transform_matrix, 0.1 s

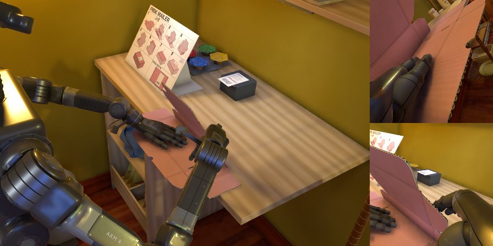R 529 -96 1035, 7 60 -80, 86 37 35, 96, tips 15 -12 123, 20 97 127, 4 106 125, -12 107 122, -29 104 102. L 512 127 856, 26 -23 -94, -57 75 -34, 30, tips 56 -104 75, 27 -144 97, 5 -153 102, -17 -143 100, -40 -123 85. Base. Camera -66 -849 1797, 47 67 -58, 83 -55 4
right matrix: -0.503 0.861 0.072 0.529 0.711 0.365 0.600 -0.096 0.491 0.353 -0.797 1.035; gripper: 0.096; thumb: 0.015 -0.012 0.123; index: 0.020 0.097 0.127; middle: 0.004 0.106 0.125; ring: -0.012 0.107 0.122; little: -0.029 0.104 0.102
left matrix: -0.782 -0.567 0.260 0.512 -0.620 0.749 -0.234 0.127 -0.062 -0.344 -0.937 0.856; gripper: 0.030; thumb: 0.056 -0.104 0.075; index: 0.027 -0.144 0.097; middle: 0.005 -0.153 0.102; ring: -0.017 -0.143 0.100; little: -0.040 -0.123 0.085
base: 0.000 0.000 0.000

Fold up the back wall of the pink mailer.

right matrix: -0.625 0.779 0.056 0.533 0.687 0.514 0.514 -0.099 0.372 0.359 -0.856 1.020; thumb: 0.015 -0.012 0.124; index: 0.020 0.095 0.127; middle: 0.004 0.106 0.126; little: -0.029 0.105 0.102
left matrix: -0.785 -0.576 0.230 0.510 -0.618 0.758 -0.211 0.128 -0.052 -0.308 -0.950 0.849; gripper: 0.015; thumb: 0.056 -0.104 0.074; index: 0.027 -0.143 0.098; middle: 0.005 -0.146 0.110; ring: -0.017 -0.144 0.097
